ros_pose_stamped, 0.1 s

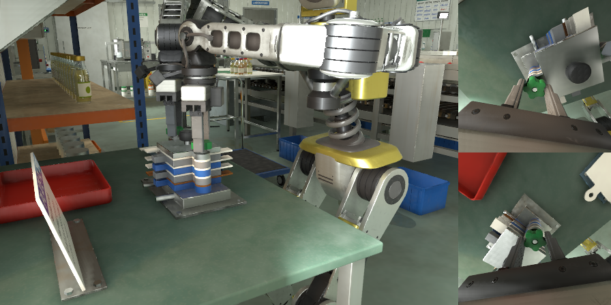R 441 -70 134, 0 0 -100, -63 -77 0, 41. L 447 86 134, 0 0 -100, -64 -77 0, 41. Base. Camera 779 773 328, -48 -83 -27, -86 50 -1
right_pose: {position: {x: 0.4406, y: -0.0696, z: 0.1345}, orientation: {x: -0.941, y: 0.337, z: -0.002, w: 0.000}}
right_gripper: {position: 0.0407}
left_pose: {position: {x: 0.4472, y: 0.0861, z: 0.1340}, orientation: {x: -0.940, y: 0.340, z: -0.002, w: 0.001}}
left_gripper: {position: 0.0407}
base: {forward: 0.0000, left: 0.0000, turn_left: 0.000}

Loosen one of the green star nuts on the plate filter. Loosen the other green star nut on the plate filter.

right_pose: {position: {x: 0.4408, y: -0.0695, z: 0.1344}, orientation: {x: -0.996, y: 0.094, z: -0.002, w: 0.001}}
right_gripper: {position: 0.0288}
left_pose: {position: {x: 0.4472, y: 0.0860, z: 0.1340}, orientation: {x: -0.996, y: 0.091, z: -0.001, w: 0.001}}
left_gripper: {position: 0.0288}
base: {forward: 0.0001, left: -0.0001, turn_left: 0.000}
